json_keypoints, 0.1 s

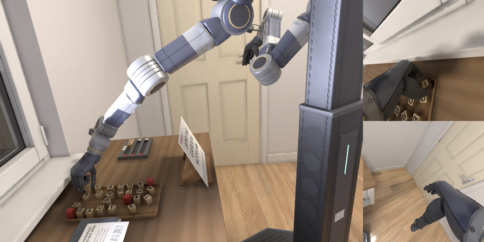R 422 -165 335, 0 0 -100, 100 0 0, 96, tips 15 -12 123, 21 106 124, 4 106 125, -13 107 122, -28 104 102. L 322 707 30, -1 0 -100, 15 -99 0, 14, tips 15 -26 125, 15 -67 125, 7 -43 74, -10 -40 66, -21 -39 59. Base. Camera -587 724 550, 85 -40 -34, -46 -88 -10
{"right": {"points": [422.4, -164.7, 454.6, 364.1, -165.1, 334.7, 480.1, -165.1, 334.4], "thumb": [14.9, -12.0, 123.1], "index": [21.1, 105.6, 124.2], "middle": [3.9, 106.3, 125.3], "ring": [-12.6, 106.7, 121.6], "little": [-28.2, 104.3, 102.2]}, "left": {"points": [322.3, 707.2, 150.0, 324.2, 690.6, 30.0, 319.1, 724.2, 30.1], "thumb": [15.0, -26.2, 124.6], "index": [15.4, -67.2, 125.0], "middle": [6.7, -43.2, 74.0], "ring": [-9.5, -40.2, 65.6], "little": [-21.0, -39.5, 58.9]}, "base": [0.0, 0.0, 0.000]}

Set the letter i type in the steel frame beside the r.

{"right": {"points": [422.3, -164.9, 454.6, 364.1, -165.2, 334.7, 480.1, -165.1, 334.5]}, "left": {"points": [322.8, 707.4, 151.0, 324.7, 691.2, 31.0, 319.7, 724.3, 31.1], "thumb": [15.1, -26.6, 124.7], "index": [15.4, -66.4, 124.9], "middle": [6.6, -42.7, 73.5], "ring": [-9.6, -40.3, 64.7], "little": [-21.7, -39.5, 58.2]}}
